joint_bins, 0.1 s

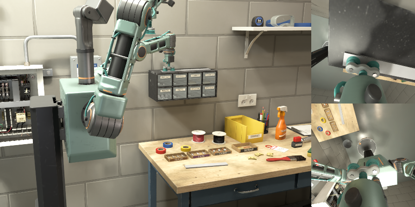R joints 165 2 58 69 -44 -110 99, 316 28 1607, 0 0 -100, 0 -100 0, 40. L joints 127 21 -18 32 42 -93 21, 608 569 1372, 1 1 -100, 100 0 1, 40. Torso joints 837. Camera -117 -1303 1641, 32 92 -23, 95 -32 0

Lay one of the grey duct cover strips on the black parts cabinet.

128 128 128 128 128 128 128 255 129 127 125 126 125 124 130 255 128
